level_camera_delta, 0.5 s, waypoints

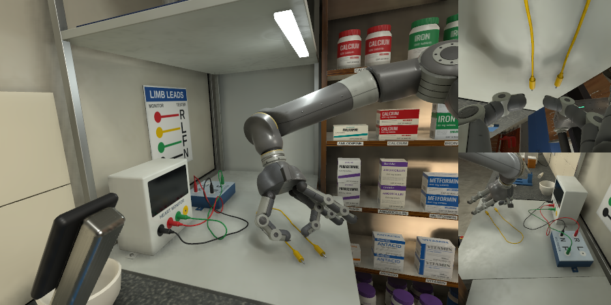R 134 304 513, 17 86 -48, 98 -10 18, 26, tips 0 -25 158, 30 124 157, 0 23 160, -30 124 157. Base. Camera 352, -1 19 98, 100 6 0

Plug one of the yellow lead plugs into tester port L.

R501541497500499500499t500501500i500500500m500499500r500500501 B500500500
